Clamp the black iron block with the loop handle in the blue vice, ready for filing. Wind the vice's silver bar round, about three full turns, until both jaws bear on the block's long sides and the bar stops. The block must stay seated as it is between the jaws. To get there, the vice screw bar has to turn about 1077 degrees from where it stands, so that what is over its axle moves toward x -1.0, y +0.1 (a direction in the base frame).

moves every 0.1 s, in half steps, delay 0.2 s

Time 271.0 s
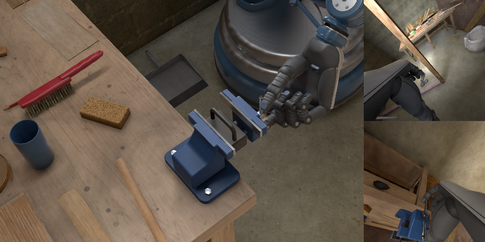C554 R512722407420505440516598486046t490521671i533613679m509562604r486558592l470556583e494678531 L624681503500600500436500577136t521516675i530352677m506351678r482350673l460353646e615683617

hold
R499492490474502481500
hold
R499492490474500481500
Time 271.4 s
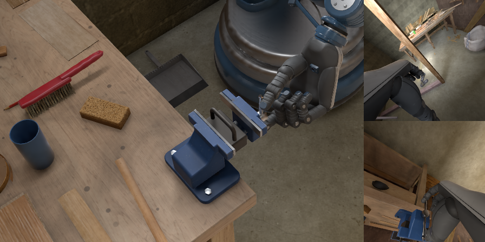C554 R512722407420505440517597485046t490521671i533613679m509562604r486558592l470556583e494678532 L624681503500600500436500577136t521516675i530352677m506351678r482350673l460353646e615683617

hold
R497490490474500481500
hold
R499492490474500481500
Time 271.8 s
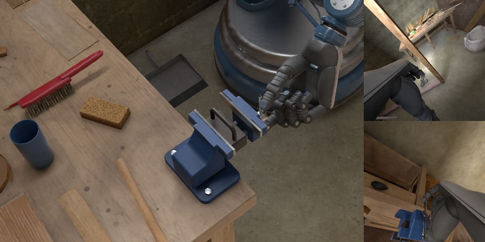C554 R512722407420505440518597484046t490521671i533613679m509562604r486558592l470556583e493678532 L624681503500600500436500577136t521516675i530352677m506351678r482350673l460353646e615683617

hold
hold
R497490490474502481500
hold
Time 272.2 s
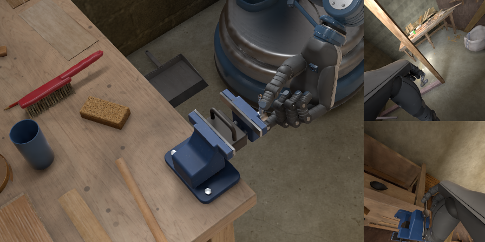C554 R512722407420505440519597483046t490521671i533613679m509562604r486558592l470556583e493678532 L624681503500600500436500577136t521516675i530352677m506351678r482350673l460353646e615683617

R497490488474500481500
hold
R497490488474500481500
hold
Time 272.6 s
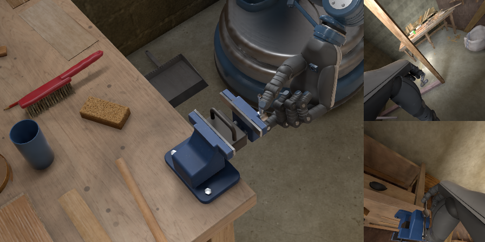C554 R512722407420505440520596482046t489521671i533613679m509562604r486558592l470556583e493679533 L624681503500600501436500577136t521516675i530352677m506351678r482350673l460353646e615683617

R497490488474500481500
hold
R497488488474502481500
R497488488474502481500
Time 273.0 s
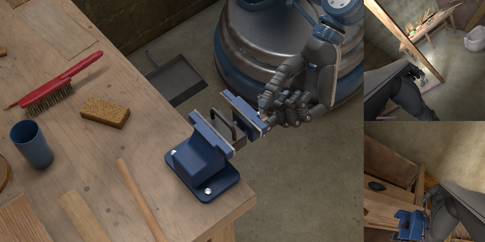C554 R512722407421505439521596481045t490521671i533613679m509562604r486558592l470556583e492679533 L624681503500600500436500577136t521516675i530352677m506351678r482350673l460353646e615683617

R497490488474500479500
hold
R497488488
R497488488474500481500
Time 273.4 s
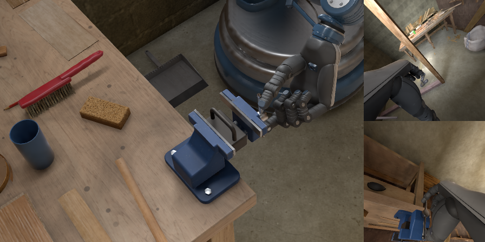C554 R512722407421505440522595479045t489521671i533614679m509562604r486558592l470556583e492679534 L624681503500600501436500577136t521516675i530352677m506351678r482350673l460353646e615683617

R497488488474500479500
hold
hold
R497488486474502479500
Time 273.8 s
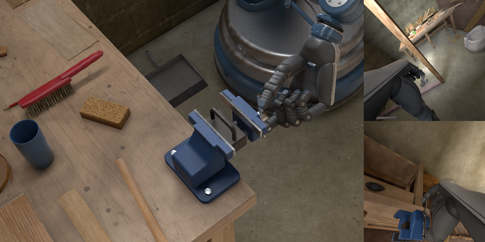C554 R512722407421505439523595478045t489522671i533614679m509562604r486558592l470556583e491679535 L624681503500600500436500577136t521516675i530352677m506351678r482350673l460353646e615683617

hold
R497488486476500478500
R497488486476500478500
R497488486474500479500
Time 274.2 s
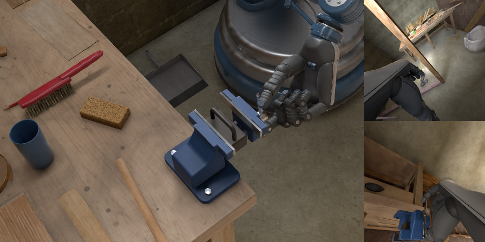C554 R512722407421505439524594477045t489522671i533614679m509562604r486558592l470556583e492679535 L624681503500600500436500577136t521516675i530352677m506351678r482350673l460353646e615683617

hold
R497488486474500479500
hold
hold
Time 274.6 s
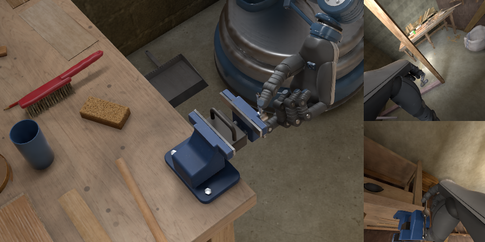C554 R512722407421505439525594476045t489522671i533614679m509562604r486558592l470556583e491679535 L624681503500600500436500577136t521516675i530352677m506351678r482350673l460353646e615683617

R497488486474500479500
hold
R497488488474500479500
hold
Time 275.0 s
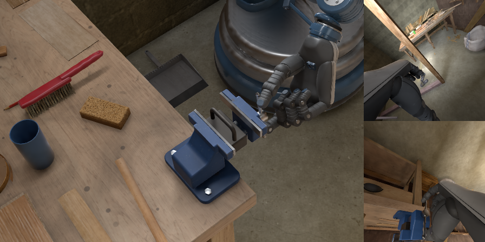C554 R512722407421505439526593475045t490522671i533614679m509562604r486558592l470556583e491679536 L624681503500600500436500577136t521516675i530352677m506351678r482350673l460353646e615683617

R497488486474502479500
hold
R497488488474500479500
R495488488474500479500
